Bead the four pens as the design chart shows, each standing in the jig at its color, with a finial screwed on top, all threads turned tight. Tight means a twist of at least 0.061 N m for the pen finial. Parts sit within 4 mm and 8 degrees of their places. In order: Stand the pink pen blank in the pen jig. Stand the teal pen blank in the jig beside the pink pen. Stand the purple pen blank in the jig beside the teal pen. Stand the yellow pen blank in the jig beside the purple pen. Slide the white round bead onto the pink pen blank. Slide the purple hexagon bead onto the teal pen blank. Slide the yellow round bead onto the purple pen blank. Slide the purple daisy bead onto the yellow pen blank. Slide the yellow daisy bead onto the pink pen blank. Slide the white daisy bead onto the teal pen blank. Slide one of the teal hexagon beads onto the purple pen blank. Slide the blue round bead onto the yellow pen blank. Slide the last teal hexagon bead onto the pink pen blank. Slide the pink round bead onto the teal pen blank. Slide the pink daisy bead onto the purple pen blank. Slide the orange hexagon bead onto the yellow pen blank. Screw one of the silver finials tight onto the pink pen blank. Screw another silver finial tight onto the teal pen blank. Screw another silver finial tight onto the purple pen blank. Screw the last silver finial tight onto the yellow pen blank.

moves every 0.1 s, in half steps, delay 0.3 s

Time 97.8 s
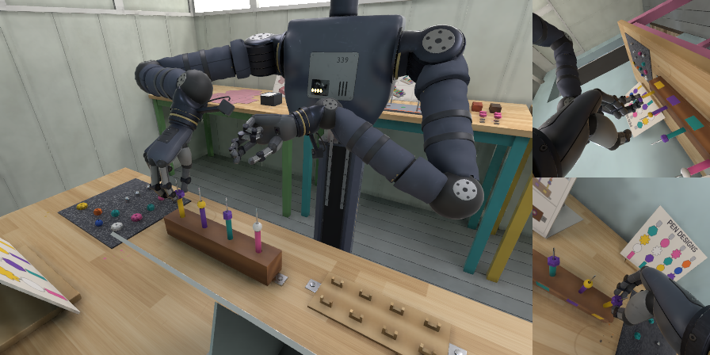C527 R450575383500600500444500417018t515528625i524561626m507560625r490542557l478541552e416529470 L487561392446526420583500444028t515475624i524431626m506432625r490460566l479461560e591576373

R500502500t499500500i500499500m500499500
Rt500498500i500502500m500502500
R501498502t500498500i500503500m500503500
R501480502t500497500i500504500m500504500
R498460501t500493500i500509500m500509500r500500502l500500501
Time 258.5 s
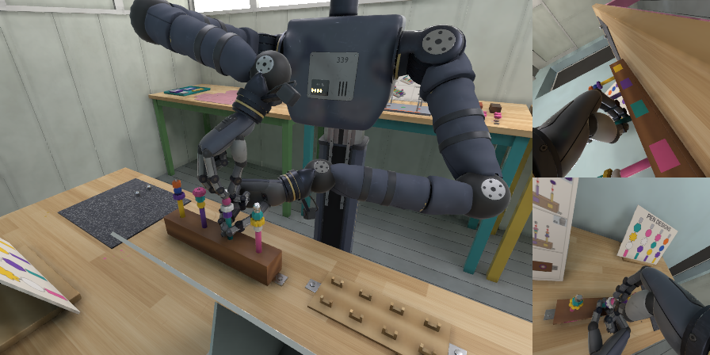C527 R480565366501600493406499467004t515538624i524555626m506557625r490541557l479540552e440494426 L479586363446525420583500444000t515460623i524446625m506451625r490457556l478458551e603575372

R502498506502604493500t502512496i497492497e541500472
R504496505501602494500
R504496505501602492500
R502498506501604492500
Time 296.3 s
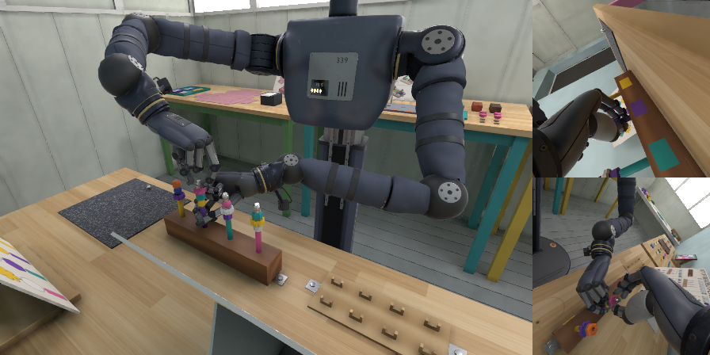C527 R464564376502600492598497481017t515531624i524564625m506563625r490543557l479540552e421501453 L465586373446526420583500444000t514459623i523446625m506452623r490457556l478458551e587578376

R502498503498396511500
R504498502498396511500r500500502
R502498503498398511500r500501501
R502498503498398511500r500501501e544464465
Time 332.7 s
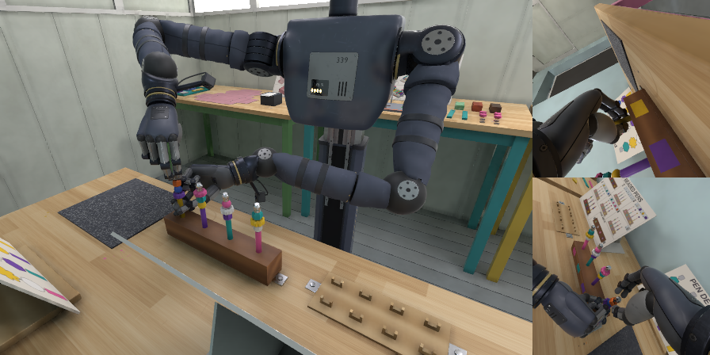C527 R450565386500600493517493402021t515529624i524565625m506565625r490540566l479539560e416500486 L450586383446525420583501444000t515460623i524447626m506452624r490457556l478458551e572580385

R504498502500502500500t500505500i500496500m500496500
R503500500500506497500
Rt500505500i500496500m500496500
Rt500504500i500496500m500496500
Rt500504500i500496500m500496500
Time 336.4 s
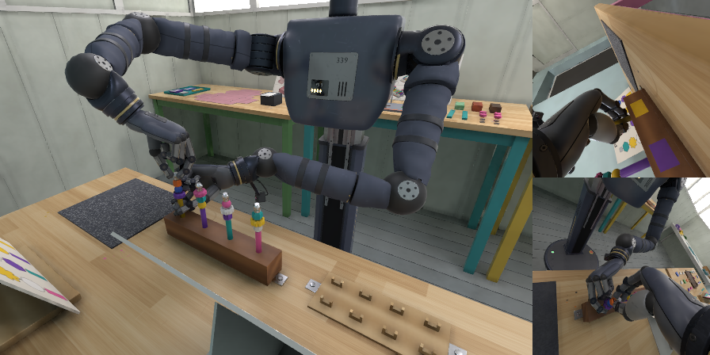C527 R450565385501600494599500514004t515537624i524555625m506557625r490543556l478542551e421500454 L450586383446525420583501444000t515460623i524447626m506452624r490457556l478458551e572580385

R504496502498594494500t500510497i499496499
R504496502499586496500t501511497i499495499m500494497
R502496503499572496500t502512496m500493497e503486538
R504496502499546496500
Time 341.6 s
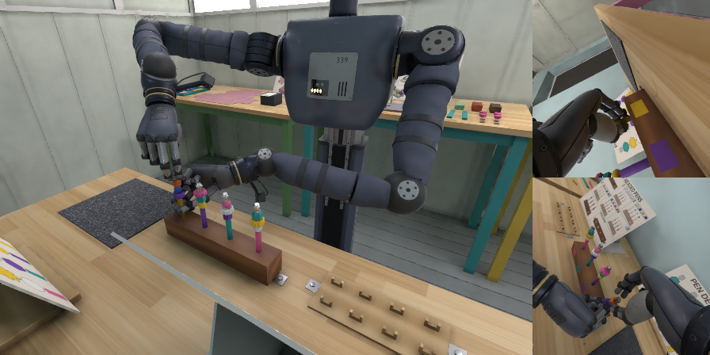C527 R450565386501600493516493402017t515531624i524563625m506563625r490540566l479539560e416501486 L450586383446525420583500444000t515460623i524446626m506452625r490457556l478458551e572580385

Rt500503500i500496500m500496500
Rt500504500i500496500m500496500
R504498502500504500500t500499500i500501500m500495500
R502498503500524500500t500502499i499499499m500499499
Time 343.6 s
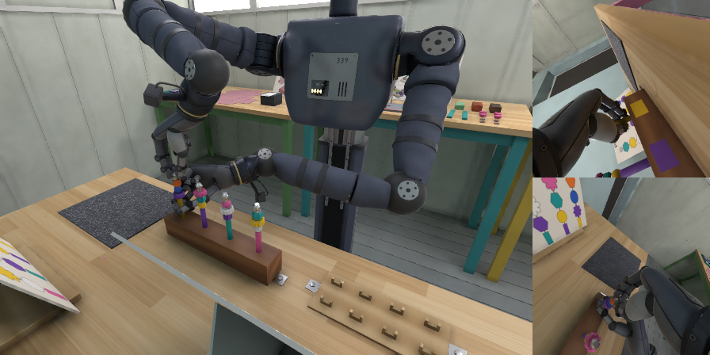C527 R451565385500600493421504561005t515537624i523557625m506556625r490542557l479541552e432491438 L450586383446525420583500444000t515460623i524446626m506452625r490457556l478458551e571581385

R501498502501604492500
R502498503500602493500
R502498503500602493500e477514527
R501498504500602493500
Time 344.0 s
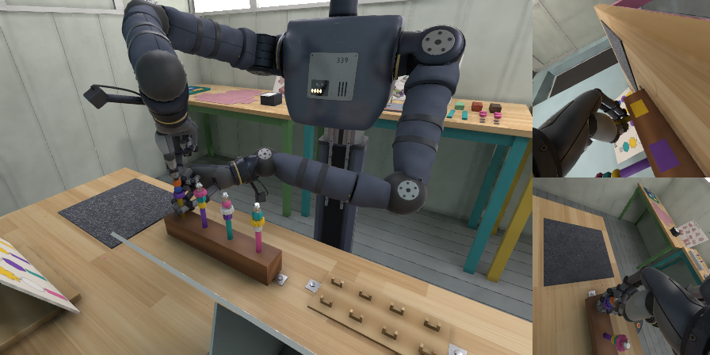C527 R451565385500600494477506597005t515537624i524557625m506556625r490543556l478541551e433494434 L450586383446525420583500444000t515460623i524446626m506452625r490457556l478458551e571581385

R501498504500600493500
R501496504500600493500
R501496504500602493500
R502498503500602493500
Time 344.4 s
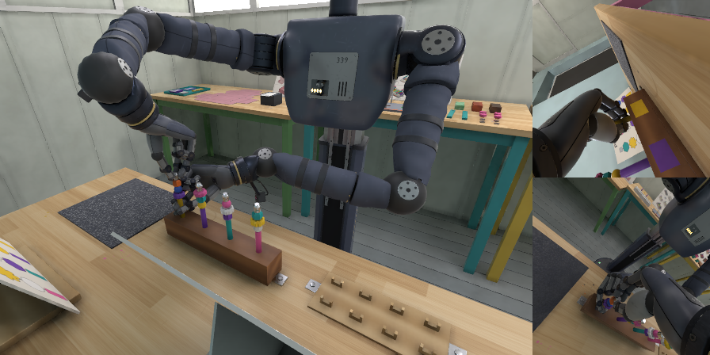C527 R450565385500600494561505579004t515537624i524557625m506555625r490543556l478541551e429498439 L450586383446526420583500444000t515460623i524446626m506452625r490457556l478458551e572580385

R504498505500602493500
R502496506498602494500 Lt502468483i492527485
R502496506498600494500
R504498505500598493500e492486583
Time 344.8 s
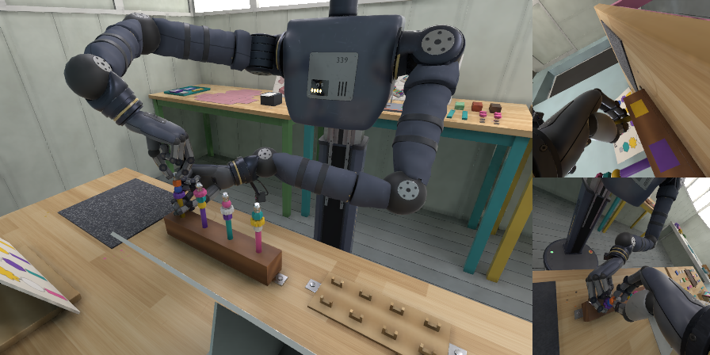C527 R450565385501600495599500512004t515537624i524557625m506555625r490543556l478541551e421500454 L450586383446525420583500444000t515460623i524446626m506452625r490457556l478458551e572580385

R504498505500594493500
R504496505499584496500e502480556
R505496504499570496500e501492542
R505496504498546497500
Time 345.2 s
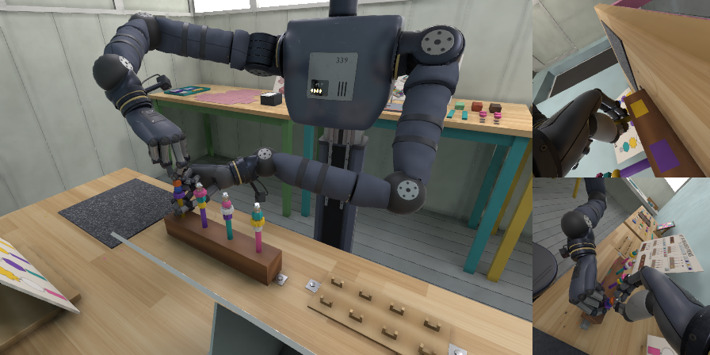C527 R450565385501600494580495440004t515537624i524557625m506555625r490543556l478541551e417499474 L450586383446525420583500444000t515460623i525447626m506452625r490457556l478458551e572581385

Re500502510
R504496502500504500500
hold
Rt502509497i499494498
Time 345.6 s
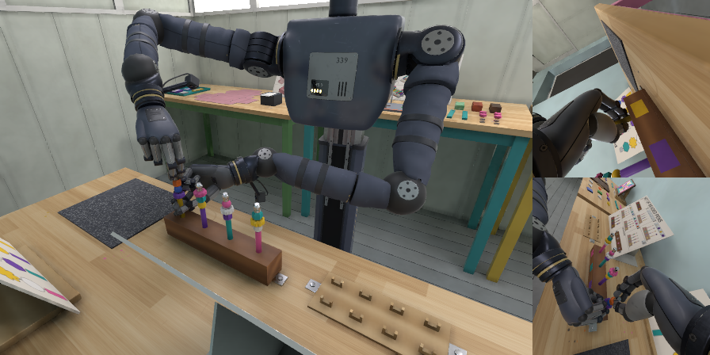C527 R450565386502600493547493412005t515537624i524557625m506556625r490543556l478541551e417496483 L450586383446525420583501444000t515460623i525447626m506452625r490457556l478458551e572581385

R504496502500496503500t501505499i500497499m500498499
R504496502500490503500t500499500i500501500m500501500
R502496503500476503500t500499500i500502500m500502500
R502496503500458503500t500498500i499503500m500503500
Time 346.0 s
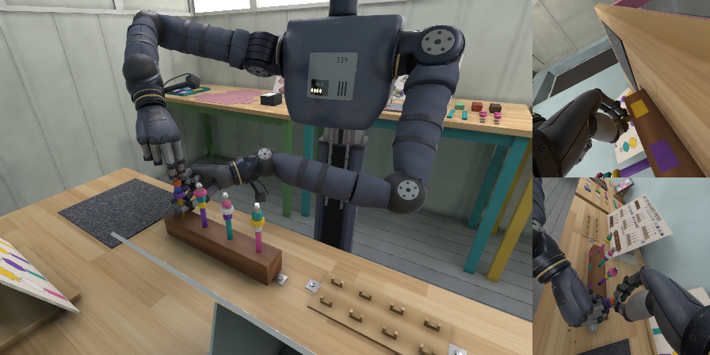C527 R450565385502600493546493411005t515537624i524557625m506556625r490543556l478541551e417497483 L450586383446525420583501444000t515460623i525447626m506452625r490457556l478458551e572580385

R501498502501436504500t500497500i500504500m500504500e493534468
R503500500500416507500t500494500i500505500m500507500r500498502l500499502
R503500500498404507500r500499504l501497503
R503498500498400507500r500498507l500498505
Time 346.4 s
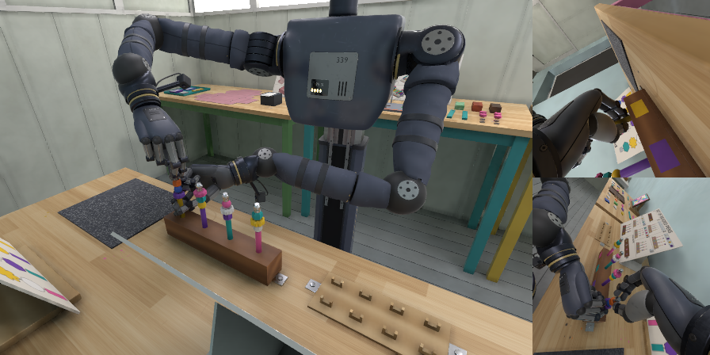C527 R450565385501600493566494425010t515534624i523560625m506558625r490543556l478541551e416499482 L450586383446525420583501444000t515460623i525446626m506452625r490457556l478458551e572580385

R503498500500400507500i500501500
R503498500500398507500r500500504l500500502
R506498501499398508500r500500502l501500502
R504498502499398508500r500500502e536482414
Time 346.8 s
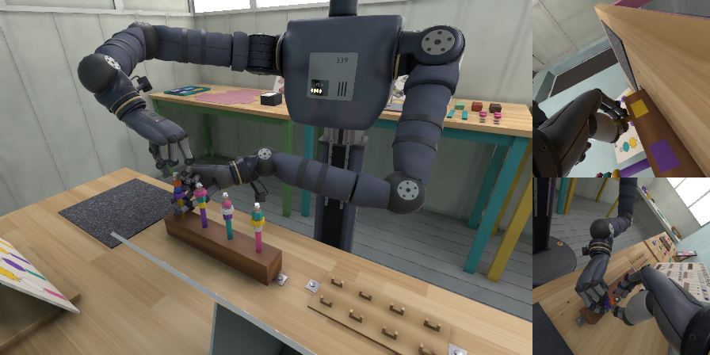C527 R450565385501600493599498489020t514529624i524564625m506565625r490541561l478539555e417504467 L450586383446525420583501444000t515460623i525447626m506452625r490457556l478458551e572581385

R502498503500398510500l501500502
R503498500500398510500r500499501l500500502
R503498500500398510500r500499501
R502498503498398511500e533470458
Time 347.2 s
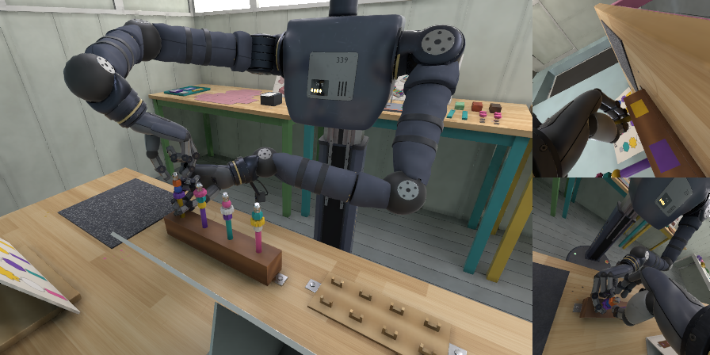C527 R450565385502600493578503562021t515529624i524564625m506565625r490541565l479539558e423504448 L450586383446525420583501444000t515460623i525447626m506452625r490457556l478458551e572580385

R502498503497398510500e533450471
R502496503499400508500e527452483
R501496504499400508500
R502498506499398508500
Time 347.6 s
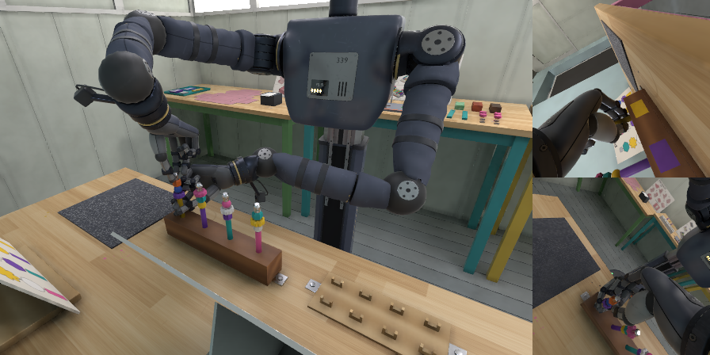C527 R451565385502600494511506599021t515529624i524564625m506565625r490540566l479539560e430500436 L450586383446525420583501444000t515460623i525447626m506452625r490457556l478458551e572581385

R504498505499398508500
R504498505499400508500e493474525
R502496503499400508500
R504496505498400507500
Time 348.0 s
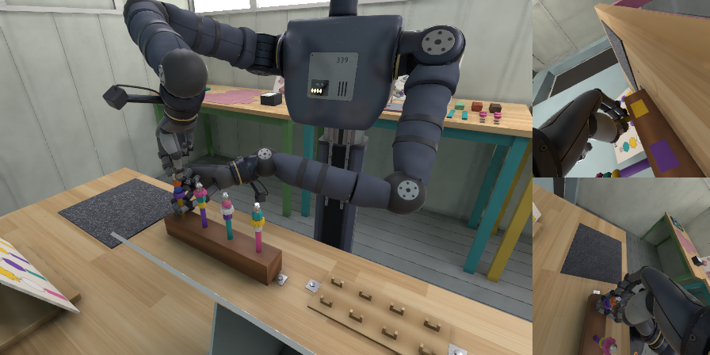C527 R451565385501600494437506578021t515529624i524564625m506565625r490540566l479539560e433492435 L450586383446525420583501444000t515460623i525447626m506452625r490457556l478458551e572581385

R502498506498400507500
R501498504498400507500
R501498504499400508500
R501498504499398508500
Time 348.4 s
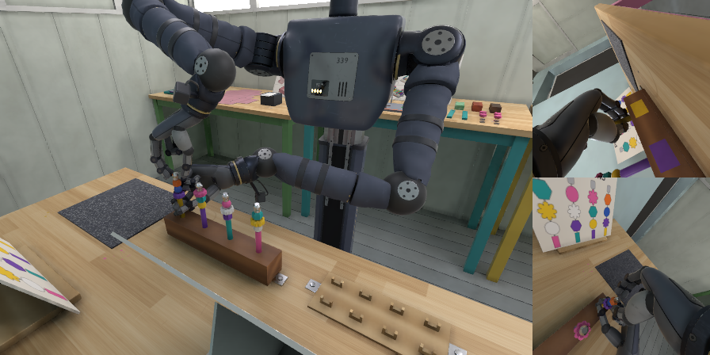C527 R451565385501600493401502511021t515529624i524564625m506565625r490540566l479539560e430488442 L450586383446525420583501444000t515460623i525446626m506452625r490457556l478458551e571581385

R501498504499398506500
R501498504499400506500
R500496503496406505500 Lt503468483i491528484m499508495
R500498503498414504500
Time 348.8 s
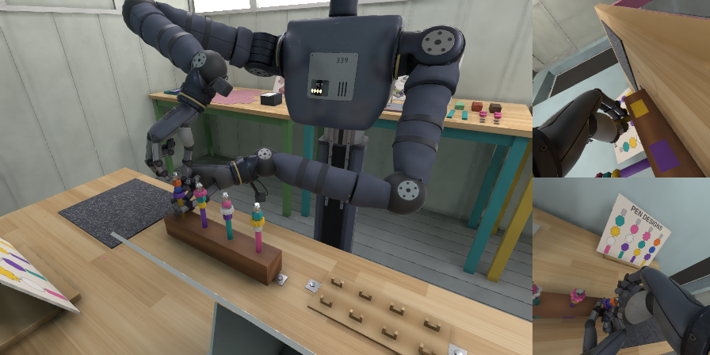C527 R451565385501600494422497438021t515529624i524564625m506565625r490540566l479539560e422490460 L450586383446525420583501444000t515460623i525446626m506452625r490457556l478458551e572581385

R500498503498420504500
R498498501498430504500e494528539 Lm501507496
R498496501500440503500e492536526
R498498501498462501500
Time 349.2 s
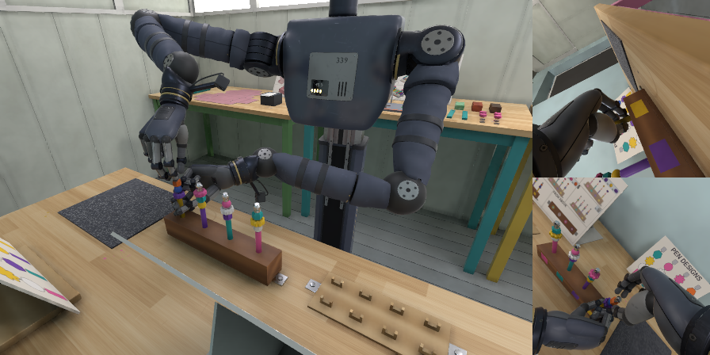C527 R451565386500600494481494402021t515529624i524564625m506565625r490540566l479539560e417496480 L450586383446525420583500444000t515460623i524446626m504452624r490457556l478458551e572581385

hold
hold
hold
R502496503500504500500t500503500i500497500m500497500
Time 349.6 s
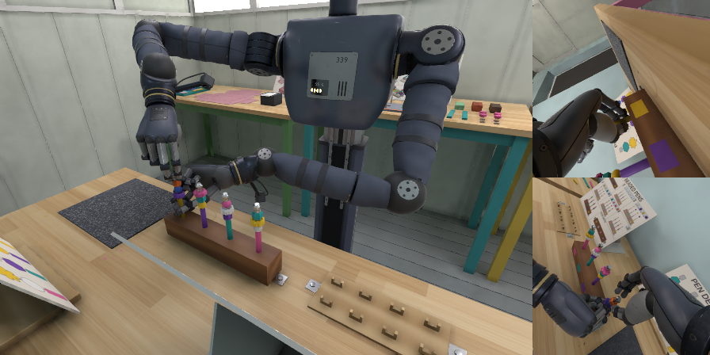C527 R450565386501600493518493402021t515529624i524564625m506565625r490540566l479539560e416502486 L450586383446525420583500444000t515460623i524446626m505452625r490457556l478458551e572580385

R504498505500508500500t500505500i500495500m500496500
R505498504i500495500m500496500
Rt500504500i500495500m500495500
Rt500504500i500495500m500495500
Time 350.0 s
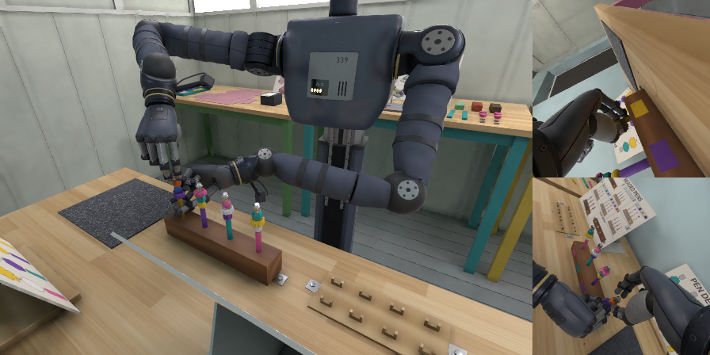C527 R450565386501600493516493402018t515530624i524563625m506563625r490540566l479539560e416502486 L450586383446525420583500444000t515460623i524446626m505452625r490457556l478458551e572580385

Rt500504500i500495500m500495500
Rt500504500i500494500m500501500
R502498503500504500500t501504499i499498499m500498499
R502498503502524499500t501508497i499497498m500495498r500501498l500501498
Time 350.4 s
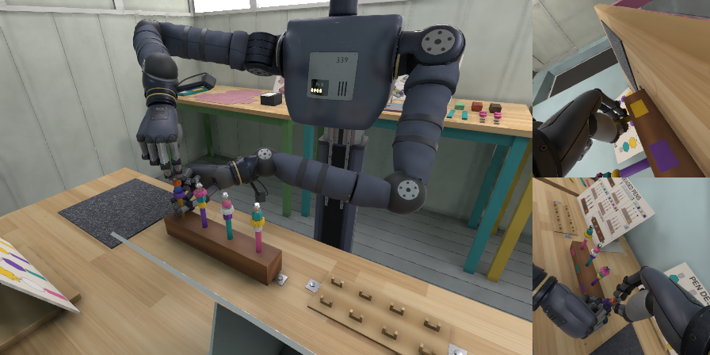C527 R450565386501600493515493401008t515535624i524557626m506558626r490540566l479539560e416502486 L450586383446525420583500444000t515460623i524446626m505452625r490457556l478458551e572580385

R502500503500548497500t501508497r500500497l501500497
R504500505499570496500i499496498m500495498r500500497l501501497e498518474
R504498505501586494500t501508497i498495498r500500497l501501497e497522452
R504498502501596494500t501509497m499494497r500500497
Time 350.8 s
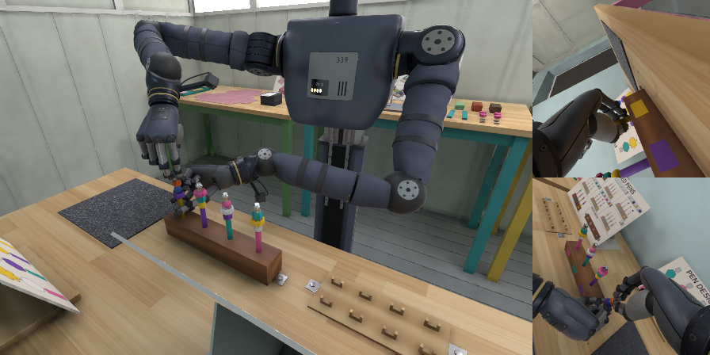C527 R450565386501600494502494400005t515537624i524556626m506558625r490541565l478539558e416502485 L450586383446525420583500444000t515460623i524446626m505452625r490457556l478458551e572580385

R504498502501600494500t501510497i498493498m499493497r500500497l500500498
R504496502501602494500r500500497l500500498
R502496503501604494500l500500498e528470394 L506500515
R502498503501602494500m500494497r500501497l500501498
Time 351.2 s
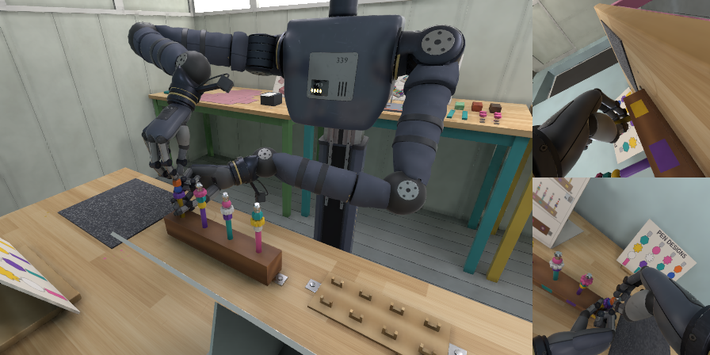C527 R451565386501600493440495420005t515537624i524557625m506557625r490540561l479540555e416504475 L450586383446525420583500444000t515460623i524446626m505452625r490457556l478458551e572581385

R505498504502602493500e540474410
R505498504502602493500e549450421
R504498505502602493500r499501499l500501499e553442433
R502496503502602493500e542470446
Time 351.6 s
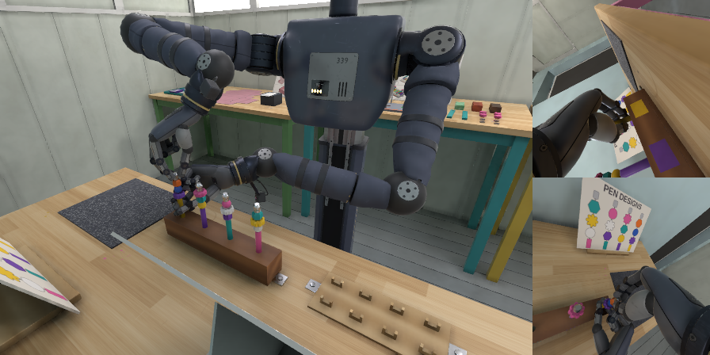C527 R451565385501600493401500487004t515537624i524556626m506557625r490541557l479541552e421500453 L450586383446525420583501444000t515460623i524446626m505452625r490457556l478458551e571581385

R502498503502602493500e529492461 L506500515
R504498505500602493500e521494472
R504496505500600493500
R504498505501600492500
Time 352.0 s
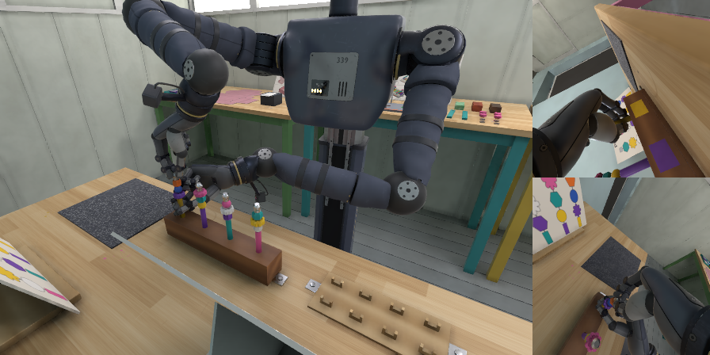C527 R451565385501600494421505561004t515537624i524556626m506557625r490542556l478542551e432491438 L450586383446525420583501444000t515460623i524446626m505452625r490457556l478458551e571581385

R502498503501602492500e491520504
R502498503500602493500t499510496m500496498r500501499
R504498505500602493500
R504498505500600493500 L506500515
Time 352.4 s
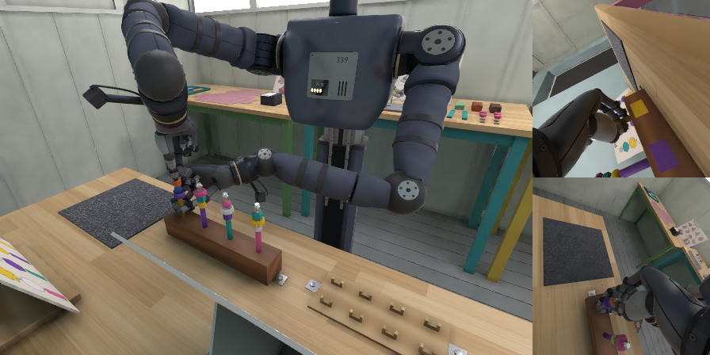C527 R451565385501600494487506599004t516537624i524556626m506556625r490542556l478542551e434493434 L450586383446526420583500444000t515460623i524447626m505452625r490457556l478458551e572580385

R501496504500600493500
R502496503500602493500t501509497i499496498
R504496505500602493500t501507498i499497499m500497499
R501496504500600493500
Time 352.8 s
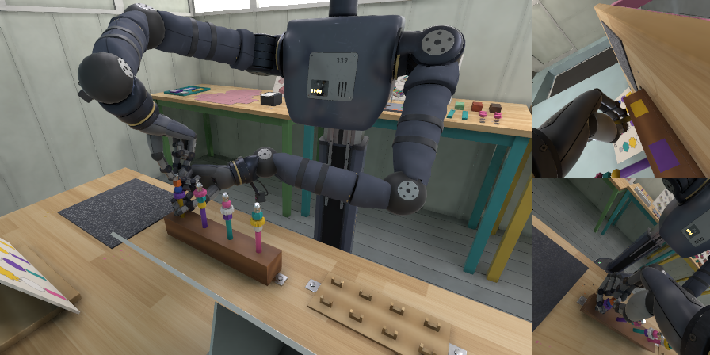C527 R450565385501600494553505585005t514537624i523555625m506556625r490543556l478542551e429496439 L450586383446526420583500444000t515460623i524447626m505452625r490457556l478458551e572581385

R501496504500600493500 Lt503468483i492529483
R504496505500602493500i499496498
R504498505500602493500
R502498503499598496500
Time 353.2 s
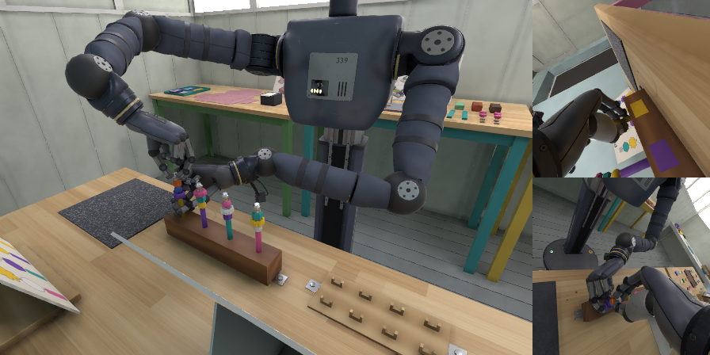C527 R450565385501600494599500513005t514537624i524556626m506557625r490543556l478542551e421498455 L450586383446526420583500444000t515460623i524446626m505452625r490457556l478458551e572581385

R502496503499594496500t501509497m500496498e496488572
R502496503498586494500t501510497i499495498m500495498e500492557
R502496503498572494500i499494498e501496542
R504496502499546496500e499502523
